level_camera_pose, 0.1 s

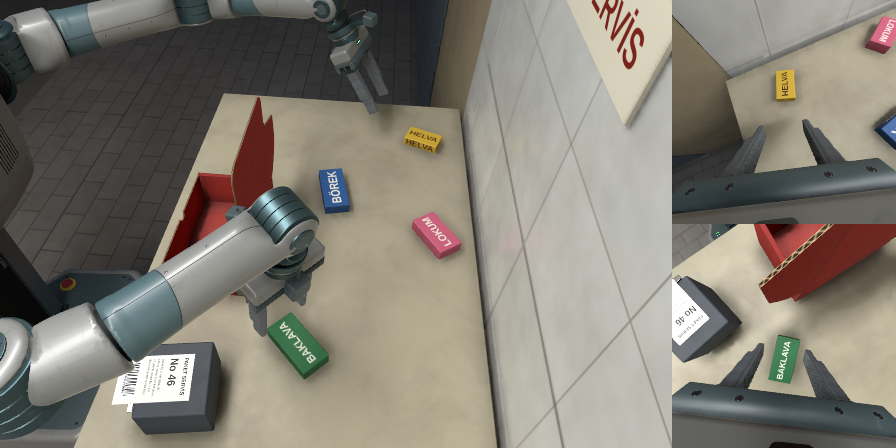R -84 722 435, -9 99 10, 72 0 69, 73. L 111 726 1050, 48 86 -16, -37 3 -93, 68. Base. Camera 815, 1 75 66, 100 -1 0
R479680359491599510572500569073 L528681512548586484463503407068 B500500500

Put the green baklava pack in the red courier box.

R480681359490599510572500569073 L529683512547587484463503407068 B527511476
